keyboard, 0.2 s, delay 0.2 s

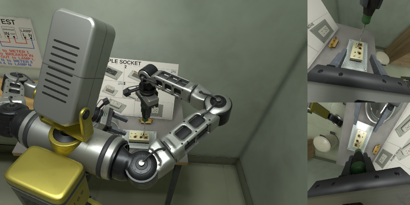R 23 726 718, 0 100 1, -51 -1 86, 29. L -70 826 719, 88 47 -1, -1 0 -100, 70. Base. Camera 925, 6 68 73, 100 -8 0

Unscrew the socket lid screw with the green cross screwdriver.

R> a1 q26 x29
